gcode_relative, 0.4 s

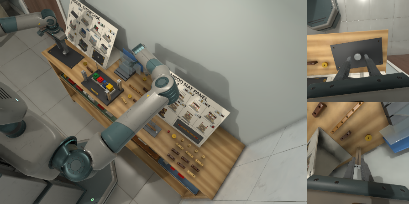R 742 -205 86, 23 -34 -91, 82 57 0, 20. L 607 436 59, -1 0 -100, 10 100 0, 50. Base. Camera 73 -467 1141, 42 15 -89, 50 -86 9

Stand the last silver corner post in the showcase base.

T1 G91 G1 X-6.1 Y16.4 Z68.6 A-0.1 B0.1 C3.6 S14.7
